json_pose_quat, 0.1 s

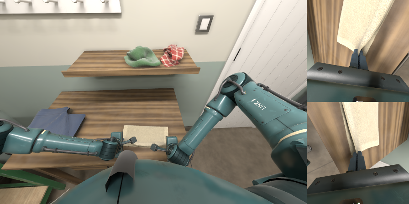R 348 -147 804, 56 -8 -83, 82 -13 56, 2. L 424 97 799, 55 -9 -83, -82 13 -56, 3. Base. Head -12 46. Camera 108 -16 1403, 68 -14 -72, -20 -98 0
{"right": {"position": [0.348, -0.147, 0.804], "rotation": [0.220, 0.725, 0.623, 0.195], "gripper": 0.002}, "left": {"position": [0.424, 0.097, 0.799], "rotation": [0.188, -0.623, 0.726, -0.222], "gripper": 0.003}, "base": [0.000, 0.000, 0.000], "head": [-0.202, 0.798]}

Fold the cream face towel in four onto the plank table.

{"right": {"position": [0.344, -0.147, 0.803], "rotation": [0.220, 0.725, 0.623, 0.196], "gripper": 0.024}, "left": {"position": [0.420, 0.097, 0.799], "gripper": 0.024}}
